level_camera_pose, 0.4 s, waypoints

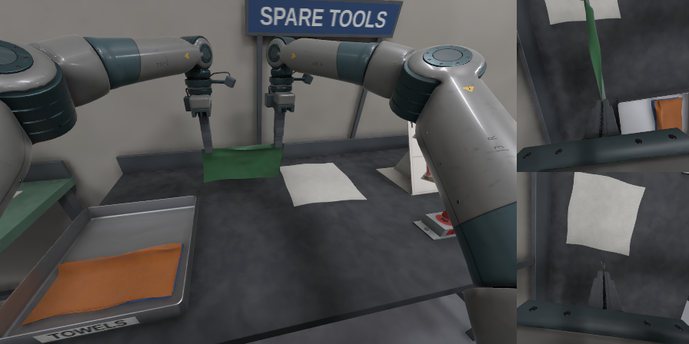R 66 258 599, 0 100 -1, 17 -1 -98, 3. L -158 259 558, 0 100 -1, 18 -1 -98, 4. Base. Head -11 32. Camera 449, 0 53 85, 100 0 0
R516565400500600499517499402003 L460565390500600499518499402004 B500500500 E500500

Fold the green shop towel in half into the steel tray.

R517562399500600499517499402002 L461562389500600499518499402005
